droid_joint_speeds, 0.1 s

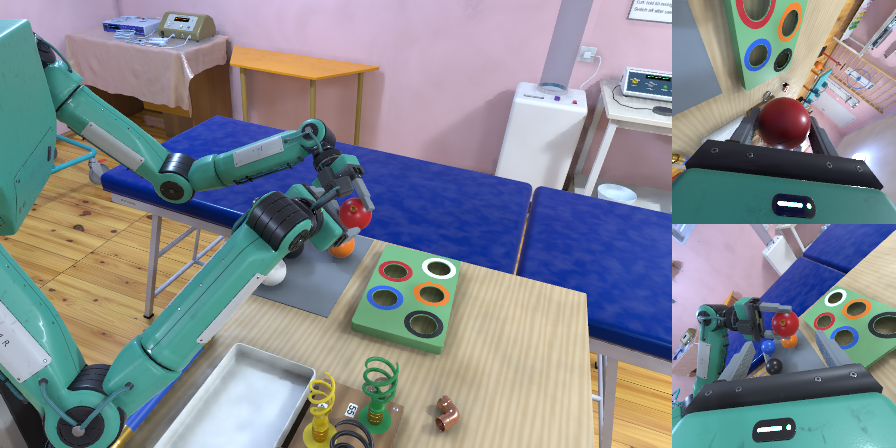R joints 29 23 -12 107 -117 68 7, 672 -155 264, 57 71 -40, 54 -70 -47, 90. L joints 43 -3 -17 73 -124 75 68, 740 -57 192, 26 -82 -51, 56 -30 77, 68. Torso joints 683. Camera 493 -893 731, 20 82 -54, 98 -21 4

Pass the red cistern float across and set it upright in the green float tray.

[0.15, -0.26, -0.21, -0.25, -0.31, -0.03, 0.35, 0.18, -0.03, -0.12, 0.18, 0.00, -0.15, 0.12, 1.25, 0.47, -0.001]
